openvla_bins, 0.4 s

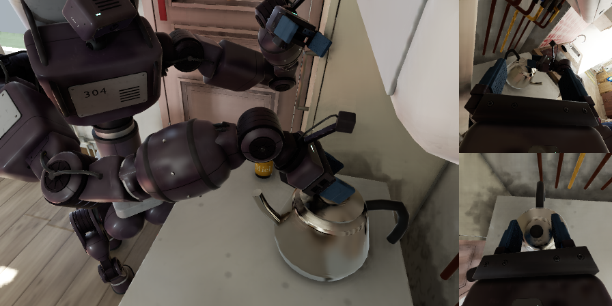R 190 49 520, 82 45 35, 0 62 -79, 53. L 168 -243 630, 34 67 -66, -84 -11 -54, 94. Camera 1414, 0 -78 -62

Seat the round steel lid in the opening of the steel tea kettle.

93 105 110 128 128 128 255 128 128 128 128 128 128 255
